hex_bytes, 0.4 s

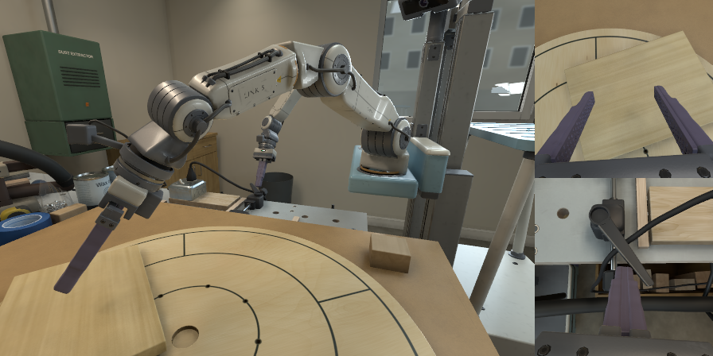R -36 302 933, -21 84 -49, -91 2 42, 0. L -255 206 305, -59 79 -19, -30 0 95, 80. Camera 1234, 0 29 96, 100 1 0

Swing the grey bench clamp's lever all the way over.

83A8678358018007FEFFD7FF7F77FF8018007FE000
